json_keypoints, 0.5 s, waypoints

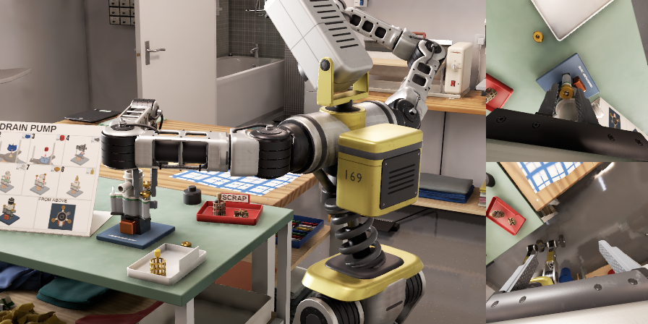R 369 -350 359, 0 0 -100, 0 -100 0, 110. L 468 242 137, 5 0 -100, 44 90 2, 31. Base. Camera -959 1225 704, 71 -65 -27, -68 -74 0
{"right": {"points": [369.5, -349.7, 479.4, 369.5, -284.6, 359.5, 369.4, -414.6, 359.4]}, "left": {"points": [462.7, 242.2, 256.6, 479.4, 265.1, 137.2, 457.1, 219.3, 136.2]}, "base": [0.0, 0.0, 0.000]}

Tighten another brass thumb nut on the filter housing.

{"right": {"points": [369.6, -349.6, 479.4, 369.7, -284.6, 359.4, 369.5, -414.6, 359.4]}, "left": {"points": [463.2, 242.5, 274.1, 454.0, 262.9, 153.5, 482.9, 221.0, 154.9]}, "base": [0.0, -0.1, 0.000]}
